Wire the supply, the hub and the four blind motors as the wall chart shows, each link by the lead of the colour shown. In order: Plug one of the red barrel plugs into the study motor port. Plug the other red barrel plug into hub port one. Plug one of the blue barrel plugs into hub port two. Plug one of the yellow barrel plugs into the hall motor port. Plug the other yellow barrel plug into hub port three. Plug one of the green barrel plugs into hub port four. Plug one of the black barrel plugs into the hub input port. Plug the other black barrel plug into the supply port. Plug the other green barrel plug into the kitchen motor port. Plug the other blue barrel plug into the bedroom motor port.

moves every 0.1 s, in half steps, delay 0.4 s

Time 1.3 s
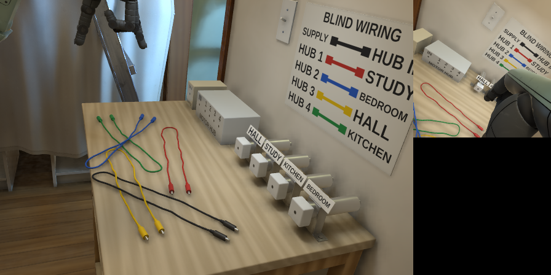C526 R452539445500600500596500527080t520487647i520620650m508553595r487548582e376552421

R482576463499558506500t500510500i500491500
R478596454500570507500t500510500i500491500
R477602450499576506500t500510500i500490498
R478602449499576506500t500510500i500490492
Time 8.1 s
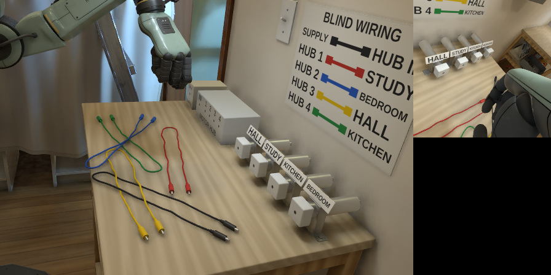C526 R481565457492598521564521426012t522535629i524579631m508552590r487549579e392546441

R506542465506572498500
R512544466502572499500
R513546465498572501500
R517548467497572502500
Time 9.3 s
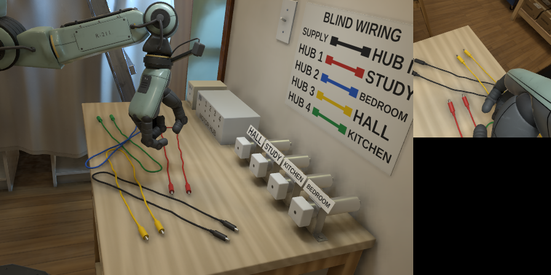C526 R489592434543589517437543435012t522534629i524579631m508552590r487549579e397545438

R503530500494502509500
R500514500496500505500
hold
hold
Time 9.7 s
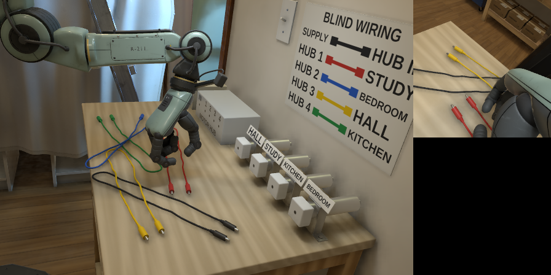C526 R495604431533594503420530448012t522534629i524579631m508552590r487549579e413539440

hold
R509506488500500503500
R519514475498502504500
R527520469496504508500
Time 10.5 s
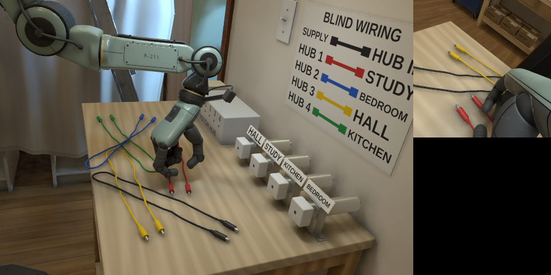C526 R497609429527596499417523449012t522534629i524579631m508552590r487549579e420535440

R518506504
R512508503i499500500
R506510501
R497510500
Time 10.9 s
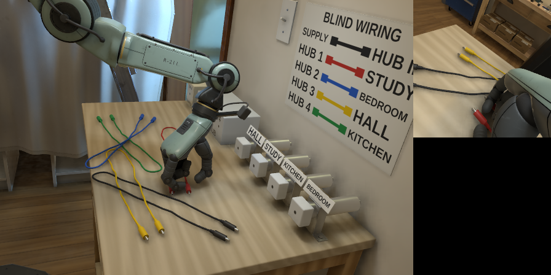C526 R501615424520598495415514449012t522534629i524578630m508552590r487549579e433526440

R494508499
R494508499
hold
R498504501i499502502
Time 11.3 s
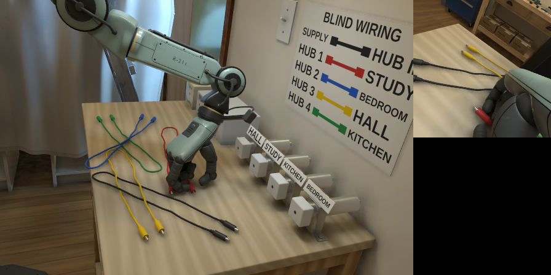C526 R504617425519598494415513449012t522534629i523579630m508552590r487549579e440521441

Ri499503502
Rt500501500i499502502
Rt500505500i500497502
hold
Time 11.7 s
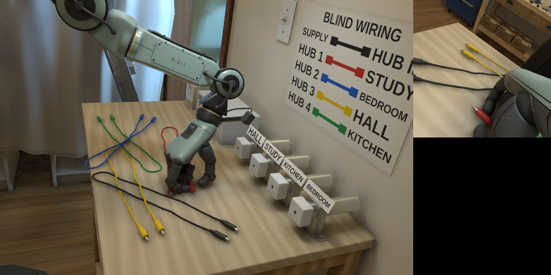C526 R503617424519598494415513449011t522534629i524576629m508552590r487549579e439521441

Rt500504500i500496501
Ri500496501
Ri500496501
Rt500502500i500496501
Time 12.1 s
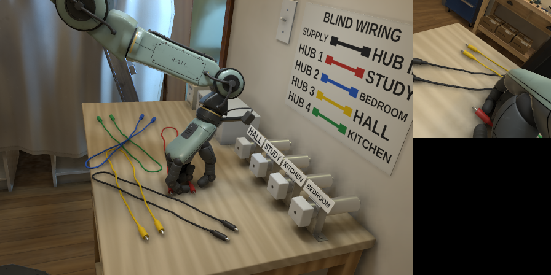C526 R503617424519598494415513449009t522536629i524576630m508552590r487549579e439521441

Rt500503500i500496501
Rt500501500i500499501
Rt501506497i501496498m500500498r500500499
Rt502514492i503488493m500499496r500500496
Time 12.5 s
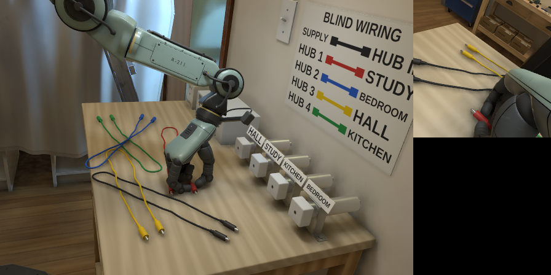C526 R503617424519598494415513449002t522540629i524570630m508552590r487549579e439522441

Rt502517490i503485490
Rt502514493i502487492m500500496r500500496
R500498500t502515493i501485492m500500496r500500497
R500492500503500498500t502516492i501484491m500500496r500500497
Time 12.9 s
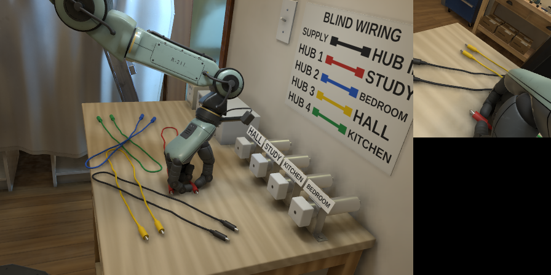C526 R503617424519598494415513449000t522541629i525568630m508552589r487549579e439522441

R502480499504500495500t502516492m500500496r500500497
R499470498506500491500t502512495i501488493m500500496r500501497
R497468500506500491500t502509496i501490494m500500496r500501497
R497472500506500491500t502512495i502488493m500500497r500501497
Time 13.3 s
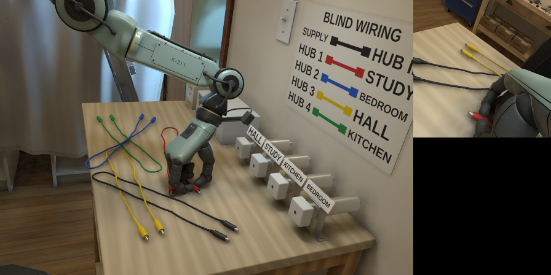C526 R503617425519598494415513449000t522544628i526567630m508552584r487549574e439522441

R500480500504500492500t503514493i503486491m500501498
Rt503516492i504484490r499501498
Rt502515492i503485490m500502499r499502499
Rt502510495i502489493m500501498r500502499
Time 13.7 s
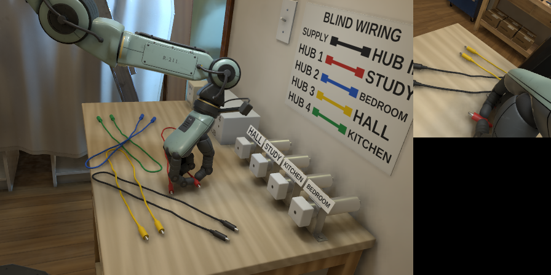C526 R503612425524597497416520450000t522543628i525567631m508552579r487550570e430529439

Rt502508496i502491494m500501498r500501499
R502494499502498499500
R506484501501494494500
R508474504502484489500
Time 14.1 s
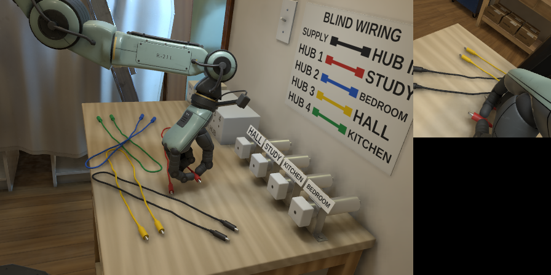C526 R503609425528596499416524450000t522544628i525567631m508553576r486551567e427531439

R514464505502472486500
R515464503499462486500t502510496i502490494m500500501r500500501
R516474505495450486500
R518484504492442489500t502512494i502488492
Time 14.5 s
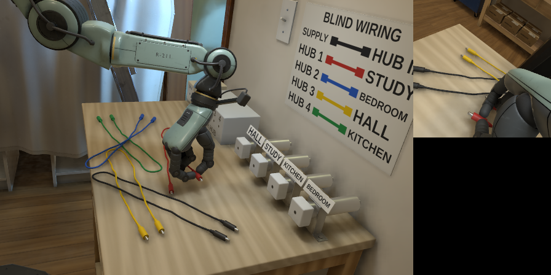C526 R504607425529596500418525449000t522543628i525567631m508554575r486552566e426532438

R518490504489440488500t502514493i501486491
R517494502489440486500t502516491i500484489
R515496503491438484500t503518490i500482488
R517494502492438486500t503520488i501480486
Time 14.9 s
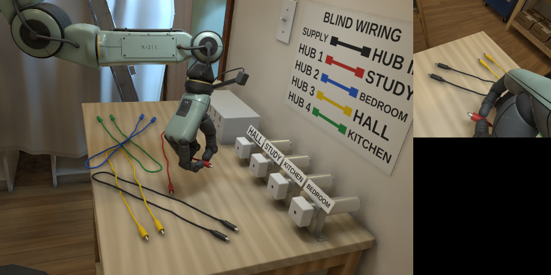C526 R508600426537592510439532428000t523543629i526567631m508554575r486552567e416537439

R517494502493438485500t504520488
R522498503497442482500
R529502508498450484500
R538504511500462487500
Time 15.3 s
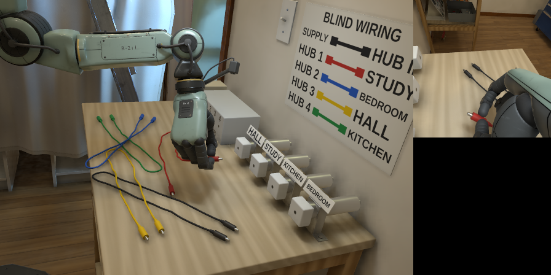C526 R512598427538590521482530406000t522543629i527567631m508554575r486552567e405542438

R551510517501478492500
R551512517500492497500
R539510515
R523506507502500499500
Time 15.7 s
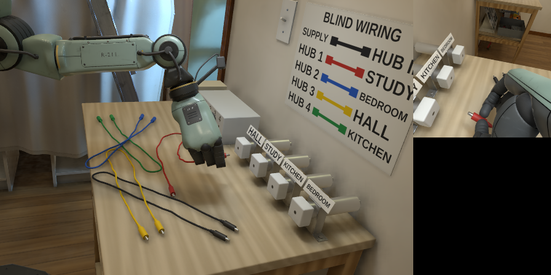C526 R517598429536587534527525407000t522543629i525567630m508554575r486552567e398545435

R508502504t504519489i504482487
Rt503517491i503483489
Rt503513494i503487492m500500499r500500499
Rt502508496i501491494
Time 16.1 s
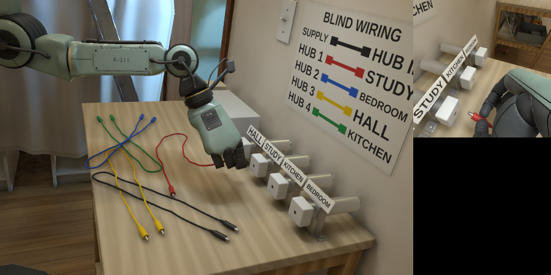C526 R526600433534586538537525410000t523543629i525567631m508554575r486552567e406542435

Ri499490494
R500502500496500505500
R499508498493502518500
R499514498489502528500
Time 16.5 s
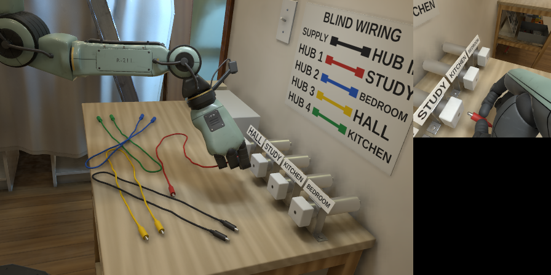C526 R527600433535585538537525411000t523543629i528567631m508554575r486552567e406542435

R500520500486502538500t502512494i502489493m500500501r500500501
R503522500486502544500t502514493i502487492
R507514500488502534500t503517491i503485490
R511506504493502518500t503519489i503483488
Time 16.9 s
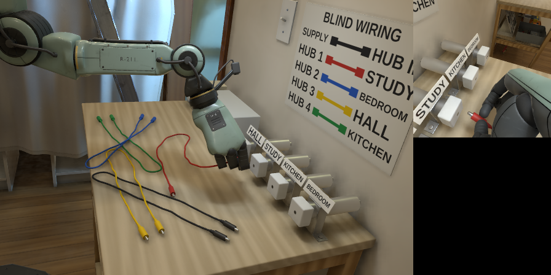C526 R527601433530588536535525410000t523542629i525567631m508554575r486552566e409541436

R508500504498500507500t503521488i504481487
R504498502500500503500
Rt503516491i503484490m500500499r500500499
Rt502512494i502488493m500501498r500500498
